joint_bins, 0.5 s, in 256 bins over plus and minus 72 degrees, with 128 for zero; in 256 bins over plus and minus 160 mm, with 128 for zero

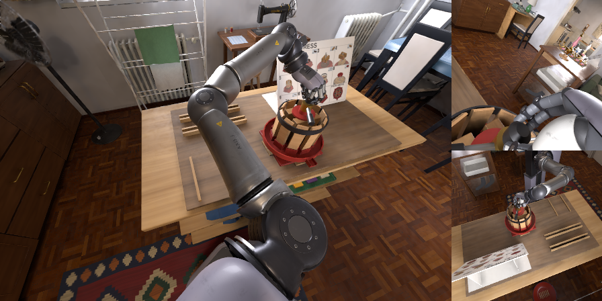R joints 102 10 -104 82 36 -87 95, 218 -571 242, -14 -30 -94, -99 14 10, 19, tips 14 24 104, 21 55 105, 5 55 105, -9 36 47. Torso joints 690. Base. Head -46 53. Camera 102 -53 555, 42 -43 -80, -72 -70 0

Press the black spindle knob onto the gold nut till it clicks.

130 128 127 126 127 127 127 13 127 128 128 128 127 128 128 128 128 128 128 128 128 128 128 128 128 128
